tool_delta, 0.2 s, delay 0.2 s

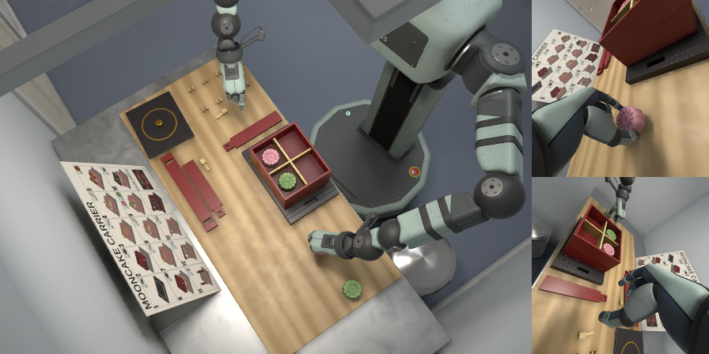R -102 1176 635, 0 100 0, 9 0 -100, 36, tips 12 6 104, 13 73 105, 5 36 62, -9 34 55. L 109 1295 263, 0 100 -1, 96 0 -28, 26, tips 13 -13 105, 13 -66 106, 5 -37 56, -8 -34 50. Base. Camera 1351, -3 94 33, 100 3 0

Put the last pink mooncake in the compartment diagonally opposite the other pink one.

R500500500500500500501t500500500i500500500m500500500r500500500 L542480431500500501484t500494499i500507499m500500501r500499499 B500500500
